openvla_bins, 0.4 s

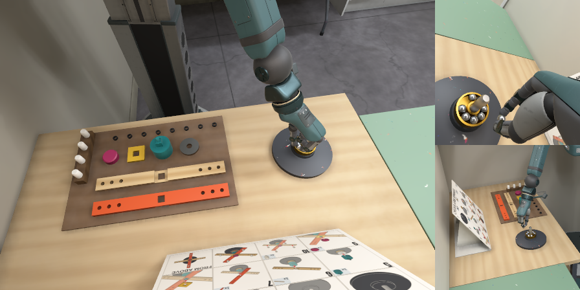R 212 1 596, 4 51 86, 74 56 -37, 2, tips 15 34 124, 16 58 126, 7 44 63. Base. Camera 605, -5 -51 -86

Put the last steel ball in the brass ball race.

136 127 134 128 126 126 0 128 128 128 128 128 128 128 128 128 128 128 128
